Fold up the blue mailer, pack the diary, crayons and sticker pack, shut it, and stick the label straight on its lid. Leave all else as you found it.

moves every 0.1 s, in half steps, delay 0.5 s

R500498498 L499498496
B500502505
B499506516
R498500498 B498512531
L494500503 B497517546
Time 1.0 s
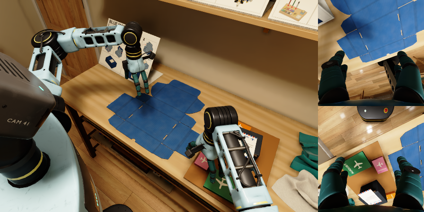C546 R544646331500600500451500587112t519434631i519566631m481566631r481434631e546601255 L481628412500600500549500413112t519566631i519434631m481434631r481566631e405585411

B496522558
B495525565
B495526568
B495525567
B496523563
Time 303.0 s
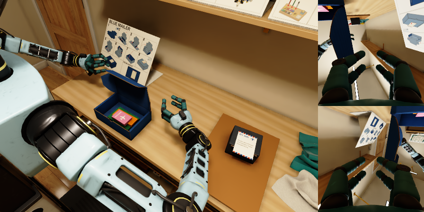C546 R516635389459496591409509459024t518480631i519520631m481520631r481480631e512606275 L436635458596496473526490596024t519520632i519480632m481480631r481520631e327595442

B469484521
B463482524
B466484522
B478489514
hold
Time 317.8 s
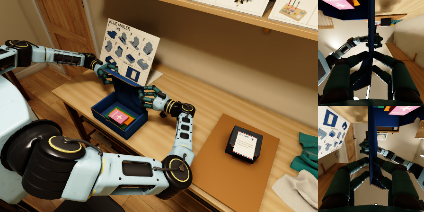C546 R486639408417500556444504417005t518490629i519511629m481511629r481490629e511621304 L453639434574500433567496574004t519509628i519489628m481489629r481508628e355604430

R471522475529474460500r500508497 L482522467547526481500t500495498
R471524477527476459500t500504498r500507497 L484524468548524483500m500514494r500490496
R472526481527476457500 L486526468550524485500r500491496
R472528481526478455500 L488528468550522485500e497482505
R472530483527482457500i500490495m500487494 L488530468550518485500e493480505
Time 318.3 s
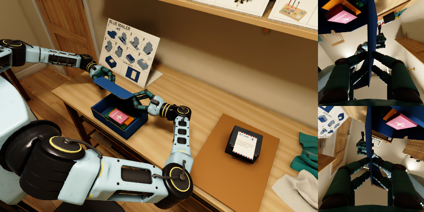C546 R481641401414505551454536419001t518492628i519509628m481509629r481492628e511622300 L447641427570505428568463563003t519508628i519489629m481489629r481507628e351604430

R477526486522486464500 L493526473540514487500i500514494m500516493
R482516493 L496516480t500496499i500514493m500516492r500493498
Ri500488495m500486493r500505499
R490502502502498498500 L504502491504502499500
hold
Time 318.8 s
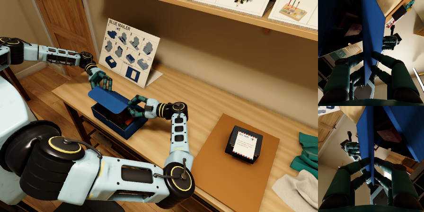C546 R475647395411524538486564425001t518493628i519510628m481510629r481494627e513620300 L443647420558525422570435531003t519507628i519488629m481488629r481506627e349601431

Li500516492m500517491
Rt500502500i500490496m500489495r500503499 L505500493t500498500i500512495m500514494r500495499
R487502508500498500500t500501500i500497499m500496499r500501500 L497502496t500499500i500504498m500505498r500498499
R484502511t500499500i500501500m500501500r500499500 L490502500500498500500t500501500i500499500m500499500r500501500
R487506504t500497500i500503500m500503500r500497500 L484506501t500503500i500497500m500497500r500503500
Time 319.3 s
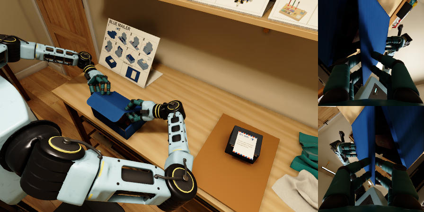C546 R473650393413535536501573431001t518493627i519510629m481511629r481494627e513619298 L441650418555535424567427515003t519507627i519488629m481487630r481506627e347599431

R495508495t500495501i500504500m500504500r500494501 L478508504t500505500i500496500m500496500r500506501
R507508484t500483502i500515500m500514500r500481502 L475508509t500518502i500486501m500486500r500519503
R516506479t500479503i500517501m500515500r500478503 L472508513t500521503i500484501m500485500r500523503
R520504478t501480502r500479502 L472504513t500518502i500484500m500488500r500522502
R519502480t500493501i500505501m500505500r500492501 L476504513t500506501i500492500m500497500r500515501
R512502486t500501501i500500501m500500501r500500501 Lt500499500i500501500m500502500r500502500
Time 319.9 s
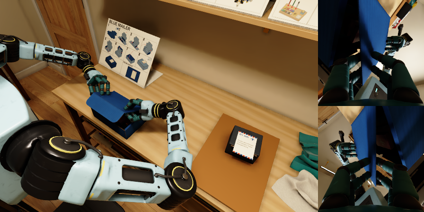C546 R472651394413535535502573432005t518491627i519513629m481514630r481493627e513620299 L440651418556535425566427515007t519508628i519485630m481484630r481507627e346599431

R507500493 Li500505500r500496500
Rr500504500 Lt500499500i500502500r500498500
Rt500501500i500499500m500499500r500502500 L498498498t500494499i500509498m500510498r500490499
Rt500504499i500493499m500494499r500506499 Li500507499m500509499r500492499
Rt500507498i500490498m500490498r500510498 Lt500494499i500507499m500508499r500492499
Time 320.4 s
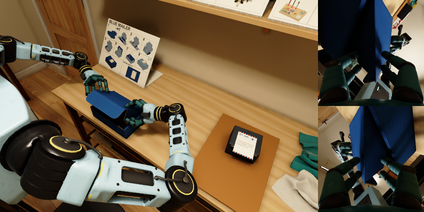C546 R475652390413535535502573431046t519468631i519530631m481529630r481469630e513619296 L435652421556535425566427515048t519531631i519467631m481469631r481533631e343599430

Rt500499500i500501500m500501500r500501500 Lt500495499i500505499m500505499r500494499
Rt500497501r500497501 Lt500495499i500505499m500505499r500494499
Lt500496500
Rt500499500 Li500501500m500502500r500498500
Rr500499500 Li500500501
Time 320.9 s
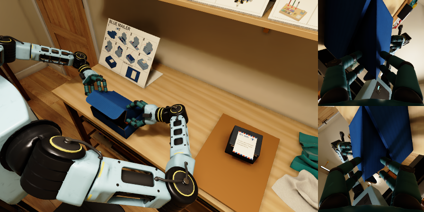C546 R476653389413535535502573431039t518472631i519527631m481527631r481472631e513619296 L434652421556535425567427515035t519526630i519475630m481477630r481527630e342599430

R505500493502498498500t500492500i500508500m500508500r500492500 L494504499504500497500i500499501m500500501r500500501
R518504485506498497500i500508500 L486510499509498494500t500499501i500499501m500500501
R533494472501504492500t500494500 L481514497515496491500t500500501i500498501m500499501r500501501
R547478457491514485500 L483516495514498489500
R536454461478530478500 L489512494512500490500i500498501r500502500
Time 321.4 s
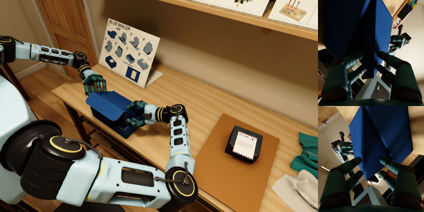C546 R476653389413535535502573431039t518472631i519527631m481527631r481472631e513619296 L434652421556535425567427515025t519521630i519480629m481481629r481522630e342599430

R505430483464544470500 Lm500499500
R472414505457556465500 L497502496504500497500
R453406519452560462500 Li500499500
R443408524452564462500 L498500498t500499500
R440414527452564462500
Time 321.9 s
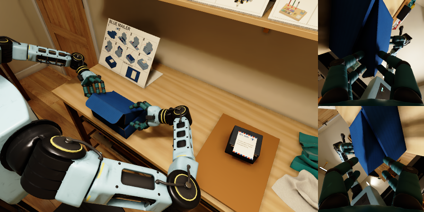C546 R479652387414537536503573432054t518465631i519534631m481534631r481465631e515616291 L432654422558537427564424512028t519522631i519478630m481480631r481523631e339599429

R428440531454566460500
R413476534454566458500
R393514538454568458500 L494498501
R377542541454568458500 L489496506r500501500
R375570541456562459500 L478492514
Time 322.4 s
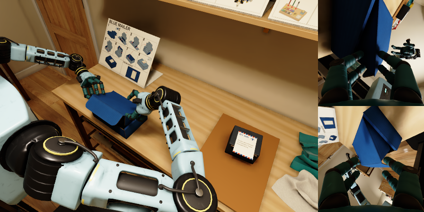C546 R478638386441567546492552415055t518464631i519535631m481535631r481465631e520601286 L431655421559538429561421508030t519523631i519477631m481479631r481524631e338600429

R383594540463550466500 L464488523t500506499i500496500m500493500r500503500
R410592529475536474500 L476486547511502504500t500507499
R446562514 L512484577530506511500t500506499i500496500
R476530502 L554484598550510515500t500501500r500501500e585466529
L584488605562514519500
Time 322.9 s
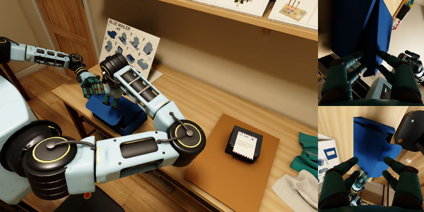C546 R460633393488594532458525412055t518464631i519535631m481535631r481465631e516596321 L430655421559538429561421508030t519523632i519476631m481479631r481525631e337600428

L605500585569514522500
L623514549571514522500
L634530512571514522500
L640542489569512520500
L626560469558510516500
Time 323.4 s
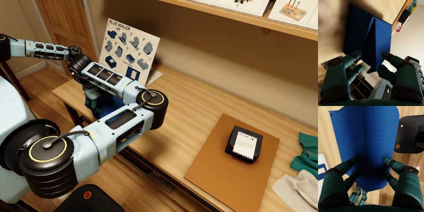C546 R443648399511598515441519421055t518464631i519535631m481535631r481465631e499598345 L429653434555549433564423497041t519529631i519472631m481472631r481527631e341596430

L597584454540508509500
L561584454525504504500
L531558468
hold
hold
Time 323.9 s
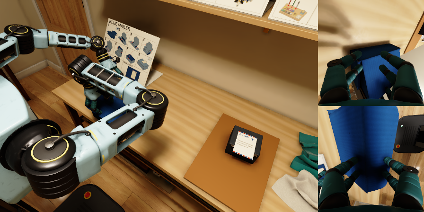C546 R443648399511598515441518421055t518464631i519536631m481535631r481465631e498599345 L453659444539583459572445457040t519528631i519472631m481472631r481528631e367590432

L501502496
hold
hold
hold
hold
